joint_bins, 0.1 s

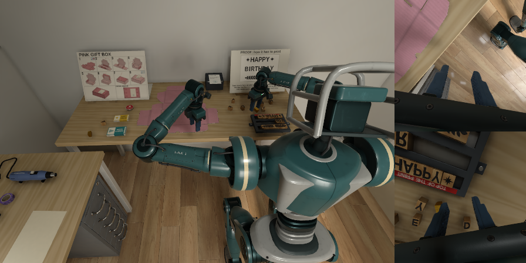R joints 101 3 -102 60 -74 85 23, 542 13 77, 0 1 -100, -54 84 1, 42. L joints 91 82 -70 121 -79 108 -19, 340 361 142, 0 1 -100, -86 -50 0, 42. Torso joints 271. Base. Camera -326 363 801, 69 -1 -72, -3 -100 -1

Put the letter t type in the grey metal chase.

128 128 128 127 128 128 128 97 128 128 128 128 128 128 128 97 128 129 129 128
